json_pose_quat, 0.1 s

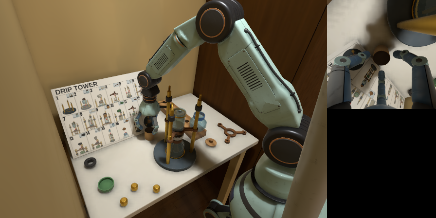R 476 -3 69, 0 0 -100, -15 99 0, 61, tips 0 -38 147, 34 19 147, -33 19 146. Base. Camera 15 539 659, 48 -67 -56, -80 -60 4
{"arm": {"position": [0.476, -0.003, 0.069], "rotation": [0.000, 0.074, -0.997, 0.000], "gripper": 0.061, "thumb": [0.000, -0.038, 0.147], "index": [0.034, 0.019, 0.147], "middle": [-0.033, 0.019, 0.146]}, "base": [0.000, 0.000, 0.000]}

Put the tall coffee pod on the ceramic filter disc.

{"arm": {"position": [0.476, -0.003, 0.055], "gripper": 0.054, "thumb": [0.000, -0.033, 0.147], "index": [0.030, 0.017, 0.147], "middle": [-0.030, 0.018, 0.146]}}
